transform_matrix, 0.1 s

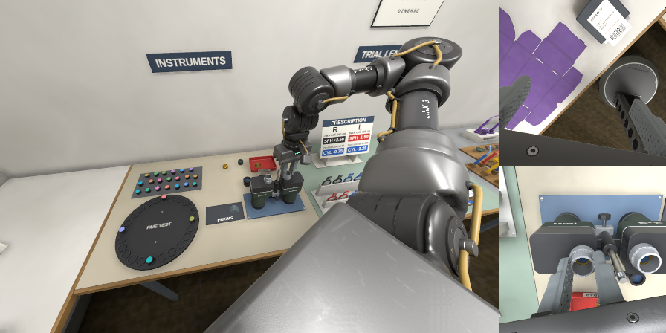R 350 -413 1037, 0 0 -100, 28 96 0, 24. L 372 528 1269, 0 0 -100, 0 -100 0, 110. Base. Head -39 44. Camera 115 -52 1463, 56 -45 -70, -63 -78 0
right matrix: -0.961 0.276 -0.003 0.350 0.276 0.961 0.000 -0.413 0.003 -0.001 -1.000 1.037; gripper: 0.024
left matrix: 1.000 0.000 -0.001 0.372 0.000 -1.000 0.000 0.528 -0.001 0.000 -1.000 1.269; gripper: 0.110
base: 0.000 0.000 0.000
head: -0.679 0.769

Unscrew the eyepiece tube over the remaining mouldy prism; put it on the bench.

right matrix: -0.973 -0.233 -0.001 0.349 -0.233 0.973 0.004 -0.413 0.001 0.004 -1.000 1.040; gripper: 0.000
left matrix: 1.000 0.000 0.000 0.372 0.000 -1.000 0.000 0.529 0.000 0.000 -1.000 1.269
